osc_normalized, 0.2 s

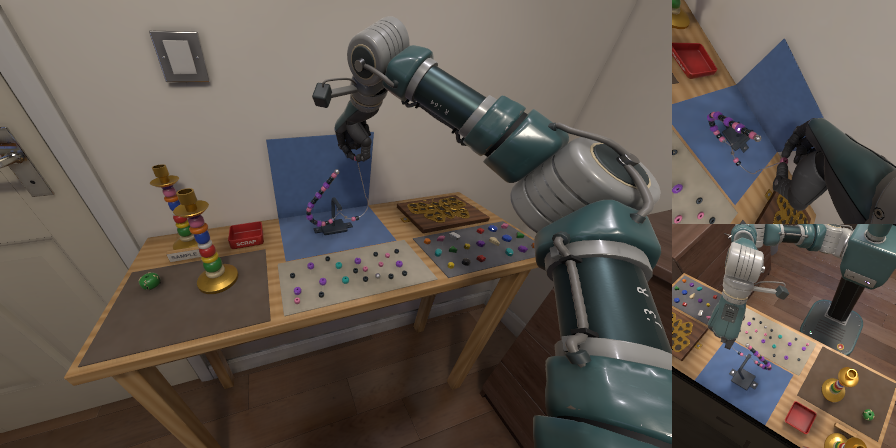R 638 -241 214, -1 -28 -96, 97 24 -8, 1, tips 18 34 106, 19 57 108, 6 43 68, -10 41 60, -22 41 54. Base. Head -18 33. Camera 138 -30 401, 79 -25 -55, -30 -95 0

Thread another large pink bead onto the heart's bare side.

[0.000, -0.004, -0.018, 0.000, 0.000, 0.000, 1.00, 0.000, 0.000, 0.000, 0.000, 0.000, 0.000, 0.000, 0.000, 0.000, 0.000, 0.000, 0.000, 0.000, 0.000, 0.000, 0.000, 0.000, 0.000, 0.000, 0.000]
